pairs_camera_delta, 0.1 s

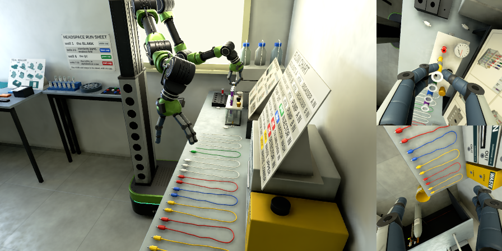R -47 48 839, 16 97 19, 85 -4 -53, 126, tips 0 -75 146, 12 74 147, -12 74 147. L 304 -277 1615, -5 88 47, 100 5 1, 4, tips 0 12 144, 12 -9 146, -12 -10 146. Base. Camera 757, -3 -88 -47

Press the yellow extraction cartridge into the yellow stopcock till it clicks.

R: position x=+0 y=+0 z=+0 | L: position x=+0 y=+3 z=+1 grip=-4 thumb thumb_x=+0 thumb_y=-8 thumb_z=-3 index index_x=+0 index_y=+7 index_z=-3 middle middle_x=+0 middle_y=+6 middle_z=-3 | base forward=+0 left=+0 turn_left=+0.0
